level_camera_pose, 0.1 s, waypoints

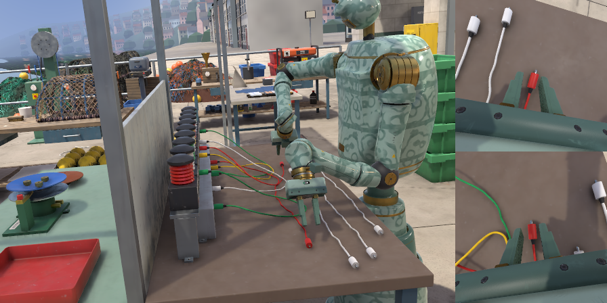R 210 522 1932, -4 82 57, 100 0 6, 27. L 197 523 1159, 3 82 -57, -100 -1 -7, 27. Base. Camera 593, -2 25 97, 100 7 0
R553630733496582557600500506027 L549631540503582443400499493027 B500500500

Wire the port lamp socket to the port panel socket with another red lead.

R552638733496582557600500506027 L547638539503582443400499494027
